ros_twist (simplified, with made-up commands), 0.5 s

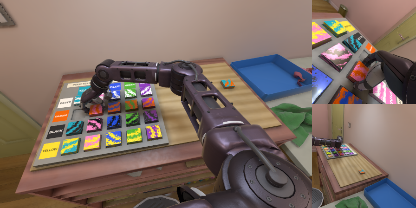R 559 -8 919, 0 0 -100, 35 94 0, 50, tips 13 5 104, 20 67 105, 5 67 105, -8 35 47, -18 35 43. Base. Head -31 50. Camera 116 -42 1378, 56 -34 -76, -52 -86 0

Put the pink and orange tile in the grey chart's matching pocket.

twist: {linear: {x: -0.004, y: -0.018, z: 0.047}, angular: {x: 0.01, y: 0.00, z: -0.05}}
gripper: {position: 0.066}
thumb: {thumb_x: -0.002, thumb_y: -0.004, thumb_z: 0.000}
index: {index_x: 0.000, index_y: 0.017, index_z: 0.000}
middle: {middle_x: 0.000, middle_y: 0.020, middle_z: 0.000}
ring: {ring_x: 0.000, ring_y: -0.003, ring_z: 0.010}
little: {little_x: 0.000, little_y: -0.004, little_z: 0.010}
cmd_vel: {linear: {x: 0.000, y: 0.000}, angular: {z: 0.000}}
head: {pan: 0.00, tilt: 0.00}
